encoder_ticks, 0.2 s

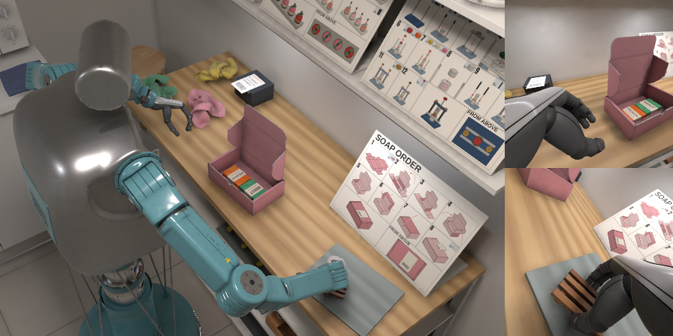R joints 22 66 -37 72 104 -40 -55, 447 -479 824, 0 0 -100, 84 54 0, 53, tips 15 13 124, 21 81 125, 4 81 125. L joints -9 64 -14 131 48 -36 59, 374 210 943, 1 -62 -79, -100 -2 0, 29, tips 15 -25 125, 21 -69 125, 4 -69 125. Torso joints 362. Base. Camera -255 -1020 2170, 42 56 -72, 81 -58 2
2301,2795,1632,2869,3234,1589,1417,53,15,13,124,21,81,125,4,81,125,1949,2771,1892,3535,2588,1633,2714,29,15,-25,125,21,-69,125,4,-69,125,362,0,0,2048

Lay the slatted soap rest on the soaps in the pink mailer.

2300,2823,1636,2904,3232,1585,1447,38,16,29,123,20,70,124,4,74,124,1949,2771,1893,3536,2588,1634,2714,29,15,-25,124,21,-69,125,4,-69,125,362,0,0,2048
